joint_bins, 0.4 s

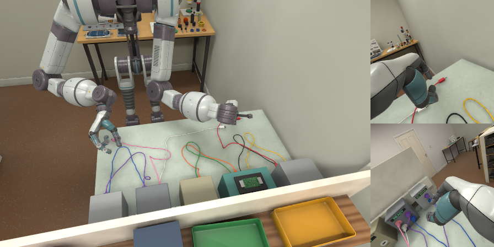R joints 19 38 -38 129 -24 -68 134, 608 -137 160, 73 50 -47, 57 -82 0, 16, tips 21 33 153, 23 83 155, 9 55 93. L joints 38 -14 37 99 -80 -115 107, 459 497 64, -9 32 -94, 95 -25 -18, 10, tips 24 -37 134, 26 -80 135, 9 -54 93. Torso joints 536. Base. Camera 1180 28 943, -63 17 -76, 21 98 4

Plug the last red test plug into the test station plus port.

128 128 128 128 128 128 128 33 128 128 128 128 128 128 128 128 128 126 127 137 131 141 129 178 23 128 128 128 128 128 128 128 128 128 128 128 128 128
